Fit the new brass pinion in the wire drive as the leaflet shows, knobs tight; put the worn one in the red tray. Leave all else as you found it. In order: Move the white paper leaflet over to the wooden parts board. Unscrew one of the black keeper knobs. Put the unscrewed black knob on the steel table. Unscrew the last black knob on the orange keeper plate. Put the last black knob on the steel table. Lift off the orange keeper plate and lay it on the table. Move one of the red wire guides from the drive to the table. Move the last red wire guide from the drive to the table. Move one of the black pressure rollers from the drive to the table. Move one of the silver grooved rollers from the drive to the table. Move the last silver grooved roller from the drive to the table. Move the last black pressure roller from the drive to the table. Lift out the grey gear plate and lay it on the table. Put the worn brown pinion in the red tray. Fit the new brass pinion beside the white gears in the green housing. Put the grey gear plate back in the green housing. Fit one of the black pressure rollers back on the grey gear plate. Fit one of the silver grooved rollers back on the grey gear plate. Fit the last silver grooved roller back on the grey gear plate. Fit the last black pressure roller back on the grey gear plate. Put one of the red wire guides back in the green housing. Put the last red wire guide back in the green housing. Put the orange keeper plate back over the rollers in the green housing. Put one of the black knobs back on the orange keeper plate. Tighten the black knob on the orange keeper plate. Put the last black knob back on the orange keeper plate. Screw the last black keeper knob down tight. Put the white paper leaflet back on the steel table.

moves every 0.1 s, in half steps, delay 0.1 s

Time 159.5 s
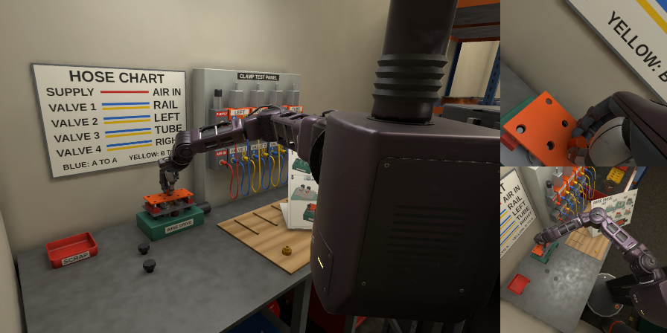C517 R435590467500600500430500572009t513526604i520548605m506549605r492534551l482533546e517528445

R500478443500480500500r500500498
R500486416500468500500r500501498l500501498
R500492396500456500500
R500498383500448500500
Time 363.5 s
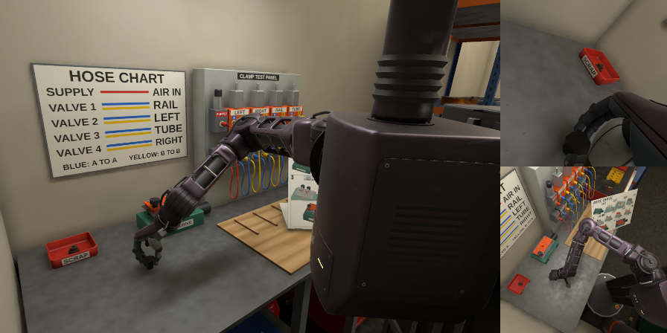C517 R438613407500600500405500532025t513519604i520556605m505557605r492534552l483533547e502534438

R501428522r500500498l500500498
R504426542500504500500
R507432570500504500500r500500498l500501498
R508440588500506500500
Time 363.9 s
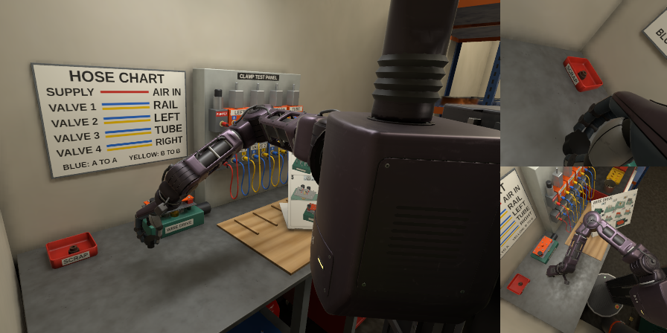C517 R438599413500600500406500534025t513519605i520556606m505557605r492534550l482533545e509528441

R508444601500506500500
R508448604500506500500t500510498r500501498l500501499
R507452607500506500500
R507456610500508500500
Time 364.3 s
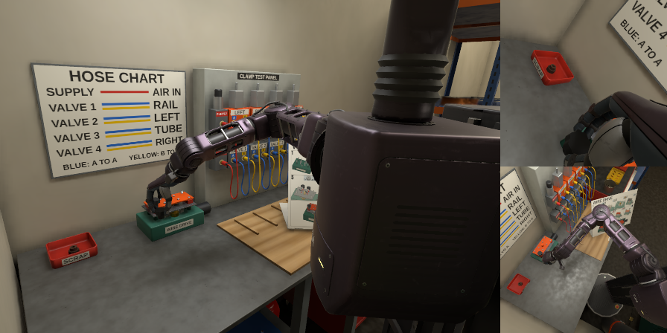C517 R439589433500600500407500538025t513519605i520556606m505557605r492534548l482534544e522526446

R508468611502508499500
R509478613503506500500r499501499l500500499
R509490613503506500500
R509496613500506500500
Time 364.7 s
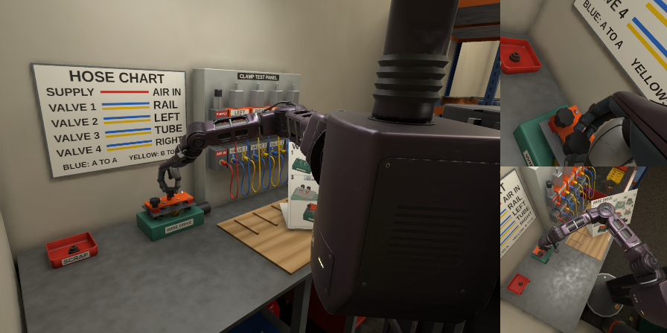C517 R441583456500600500409500542025t512519605i520556606m505557605r492535547l482535543e528526447

R508500604500504500500
R505502591503504500500
R505512571503504500500
R504522549
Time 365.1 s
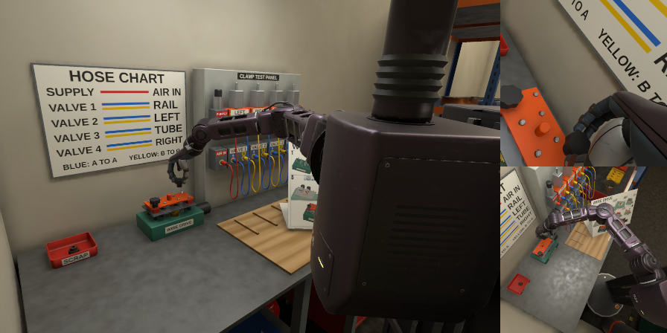C517 R442584476500600499411500545025t512519605i520556606m505557605r491535547l482535543e527526447

R503526528
R503522510
hold
R500504497
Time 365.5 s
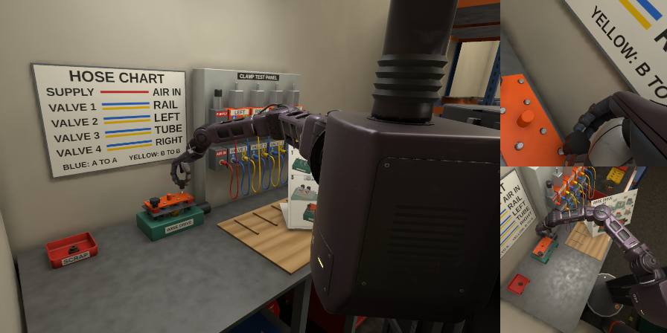C517 R443588481500600500411500545025t512519605i520556606m505557605r491535547l482535543e523527446

Re497490500
Re497488500
hold
R503498498t502510498r500501500
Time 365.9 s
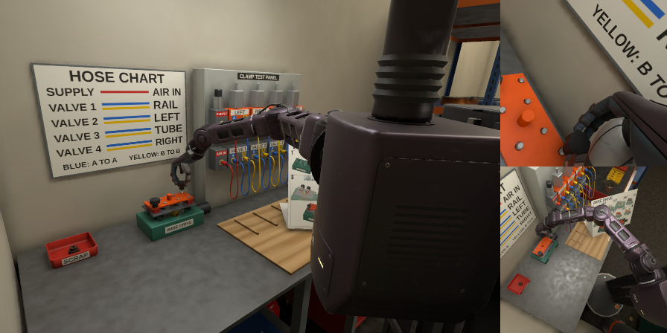C517 R442589481500600500411500545025t512519605i520556606m505557605r491535547l482535543e523527446

hold
R502498496
R501500494
R501504494
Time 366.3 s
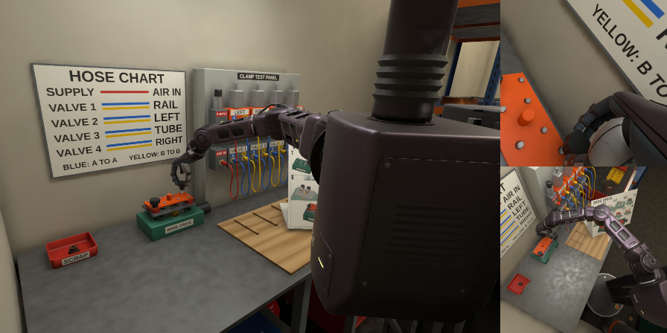C517 R443589481500600500411500545025t513519605i520556606m505557605r491536547l482535543e523527446

R502508496
R500510497
R500510497
R500508497
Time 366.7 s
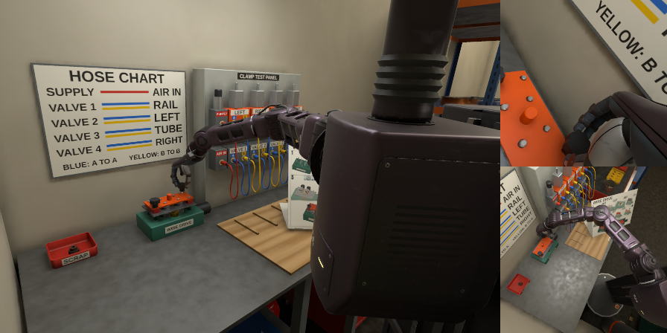C517 R443590481500600500411500545025t513519605i520556606m505557605r491536547l482535543e523528446

R500506497
hold
hold
R500500497500510500500t500512497i499493498m500495499
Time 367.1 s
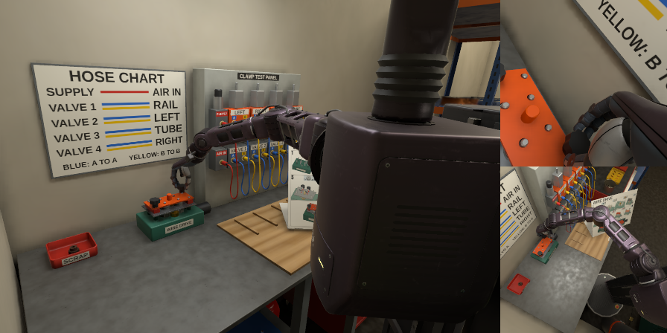C517 R442592481500600500411500545025t513519605i520556606m505557605r491536547l482535543e522528446

R502500496500524500500t500513497
R502500496500542500500
R500500497500562500500t502513497m500494498
R500500497502586499500i499492498
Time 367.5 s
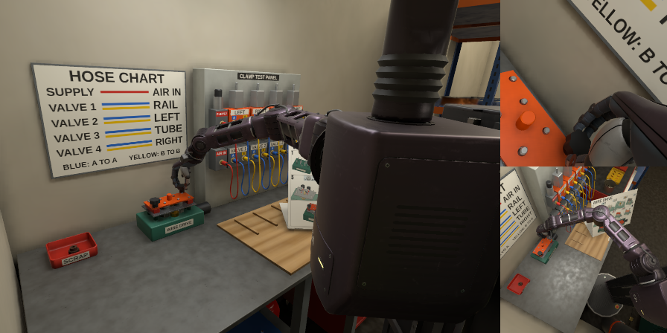C517 R442592481500600500422500562024t511520604i520556606m505557606r491536547l482535543e522528446

R500500497502606499500
R502500499502616499500e423494477
R500500497500618500500
R500500497502618499500
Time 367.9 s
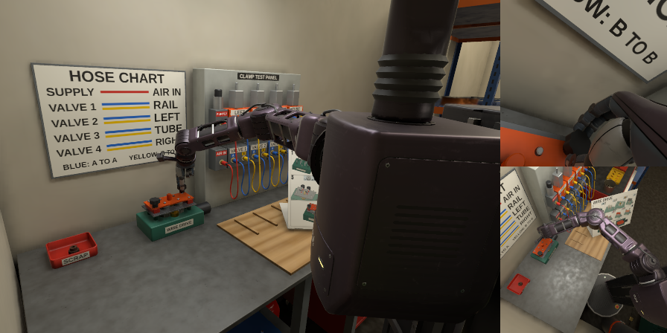C517 R443592481500600500481500598024t512520604i520556606m506557605r491536547l482535543e513527443

R500500497502612499500e388518436
R500500497500574500500
R499500496500532500500t504513497i499493498
R502500496
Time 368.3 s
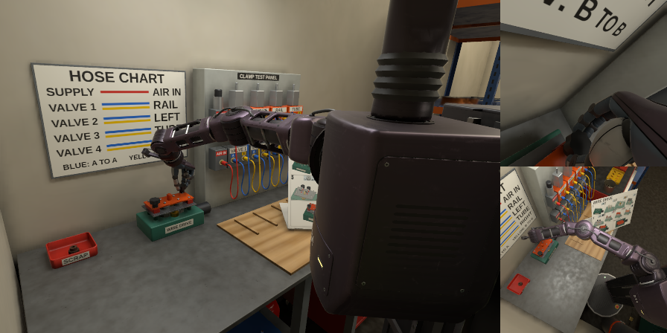C517 R442592482500600500542500591024t511519604i520555605m505557605r491536547l482535543e494529434

hold
hold
R499498496500496500500t502507499i499496499m500497499
R499498496500486500500t499500500i500499500m500500501
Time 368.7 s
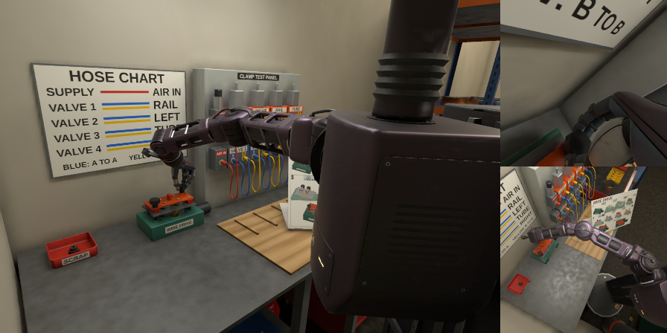C517 R443592481500600500542500591024t512519604i521556605m505557605r491536547l482535543e493529433

R500498497500464500500t499498500i500502500m500502500
R500498497500440500500t499495500i500504500m500504500
R503498498500412500500t500494500i500508500m500507499r500500501l500500501
R503498498498392501500m500506499r500500503l500499504
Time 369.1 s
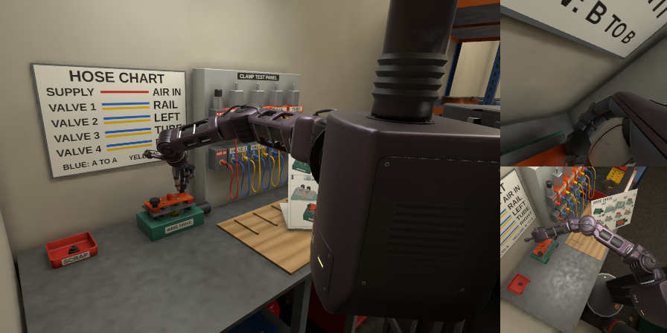C517 R442592481501600500514500599031t512516604i521559606m505560606r491536547l482535543e500528437

R503498498498382501500t501499500i499504500m500503500r500499504e594494540
R503498498498382501500r500498506
R502498496498394501500l501498503
R502498499501406502500r500500502l501499503
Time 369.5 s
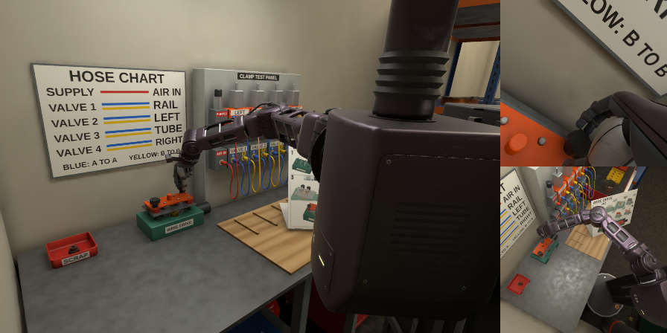C517 R443592481501600499440501580038t512514604i520564606m505565606r491535552l481534546e517526445

R500498500501422502500r500500502l501499503
R501496502501452502500
R502496499500480503500
R502498499
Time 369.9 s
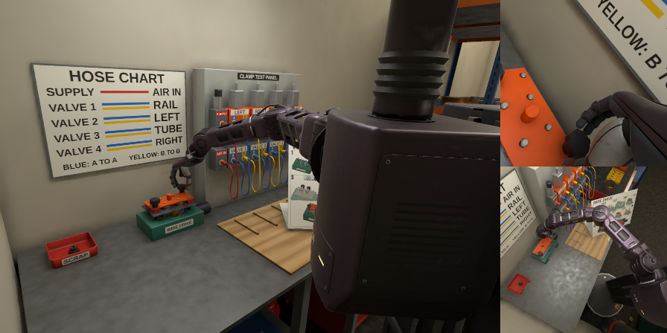C517 R443592481500600500411500546038t513514604i520564606m505564606r492534555l482532550e522528446

hold
hold
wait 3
R501498494
hold
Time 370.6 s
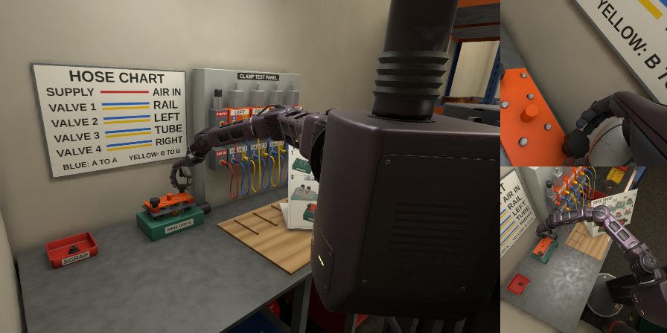C517 R443592481500600500411500546038t513514604i520564606m505564606r492534555l482532550e523528446

hold
Rt500501500i500498500m500498500
R502498496500502500500t500505500i500494500m500494500
hold
